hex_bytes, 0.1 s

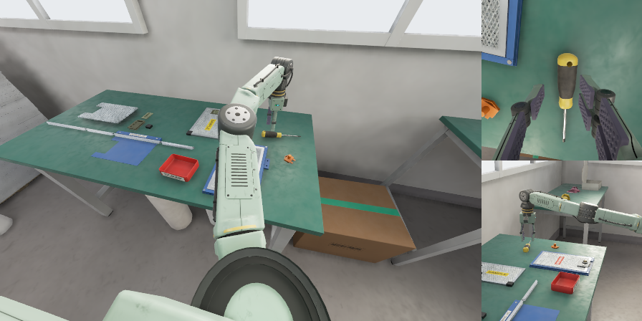R 151 448 659, 0 100 -1, 2 1 100, 46. Base. Head 13 47. Camera 530, 0 73 68, 100 0 0

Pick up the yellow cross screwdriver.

7F780A8228008008009E9800800800800800
